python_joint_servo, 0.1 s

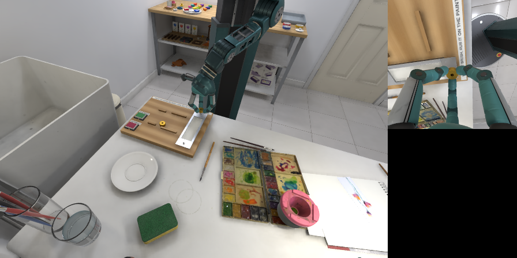R joints 57 -15 92 -14 -39 -159, 212 -231 56, 0 0 -100, -34 94 0, 19, tips 0 -18 151, 15 9 152, -15 9 151. Torso joints 831. Base. Camera 780 -392 539, -67 16 -72, 18 98 5
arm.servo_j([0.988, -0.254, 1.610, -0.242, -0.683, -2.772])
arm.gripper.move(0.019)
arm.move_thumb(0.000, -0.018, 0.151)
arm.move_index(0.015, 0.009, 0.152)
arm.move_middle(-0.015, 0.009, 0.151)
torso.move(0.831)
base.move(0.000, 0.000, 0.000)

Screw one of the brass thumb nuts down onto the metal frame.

arm.servo_j([0.988, -0.249, 1.584, -0.250, -0.664, -2.763])
arm.gripper.move(0.004)
arm.move_thumb(0.000, -0.004, 0.144)
arm.move_index(-0.005, 0.000, 0.140)
arm.move_middle(0.004, 0.000, 0.140)
